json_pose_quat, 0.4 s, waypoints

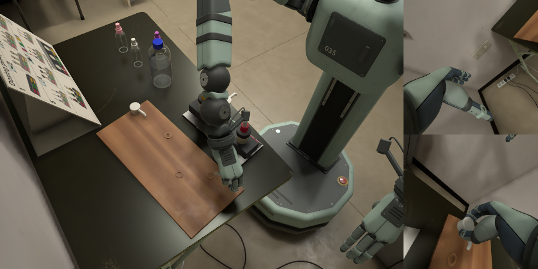R 522 -8 62, -1 -1 -100, 38 92 -1, 23, tips 13 22 104, 20 58 105, 6 57 105, -8 34 51. L 486 282 216, 0 0 -100, -100 0 0, 81, tips 13 10 103, 18 -89 104, 3 -89 105, -11 -90 102. Base. Camera 845 209 827, -39 -40 -83, -73 69 1
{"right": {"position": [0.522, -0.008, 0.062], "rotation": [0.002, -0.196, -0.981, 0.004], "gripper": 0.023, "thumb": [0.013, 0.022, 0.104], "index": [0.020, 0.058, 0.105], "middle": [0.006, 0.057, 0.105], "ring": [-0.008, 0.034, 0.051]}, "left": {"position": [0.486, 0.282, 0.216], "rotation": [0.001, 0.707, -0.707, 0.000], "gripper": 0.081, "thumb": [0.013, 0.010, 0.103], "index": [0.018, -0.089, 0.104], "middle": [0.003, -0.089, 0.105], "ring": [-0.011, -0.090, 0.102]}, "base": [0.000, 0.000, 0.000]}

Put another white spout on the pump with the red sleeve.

{"right": {"position": [0.512, -0.015, 0.114], "rotation": [-0.002, -0.417, -0.909, 0.004], "gripper": 0.008, "thumb": [0.013, 0.029, 0.103], "index": [0.020, 0.054, 0.104], "middle": [0.005, 0.055, 0.104], "ring": [-0.008, 0.034, 0.049]}, "left": {"position": [0.486, 0.282, 0.215], "rotation": [0.000, 0.707, -0.707, 0.000]}}
